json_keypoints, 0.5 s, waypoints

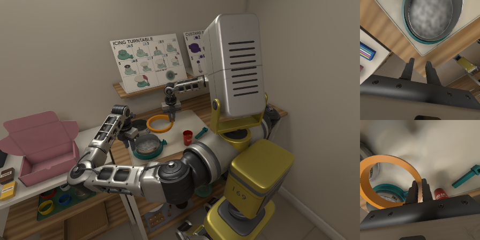R 537 -106 112, 0 0 -100, -39 -92 0, 11. L 463 207 128, 0 0 -100, -91 -42 0, 30. Base. Camera -177 375 725, 65 -49 -58, -62 -79 -2
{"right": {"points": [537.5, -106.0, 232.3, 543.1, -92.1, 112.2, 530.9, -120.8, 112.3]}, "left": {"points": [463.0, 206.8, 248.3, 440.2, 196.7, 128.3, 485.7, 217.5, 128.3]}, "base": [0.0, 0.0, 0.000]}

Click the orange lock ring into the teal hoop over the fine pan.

{"right": {"points": [536.9, 5.5, 232.3, 533.7, 15.8, 112.3, 539.1, -3.7, 112.2]}, "left": {"points": [465.3, 200.0, 246.3, 442.0, 191.0, 126.3, 488.5, 209.5, 126.3]}, "base": [-0.4, 0.0, 0.000]}
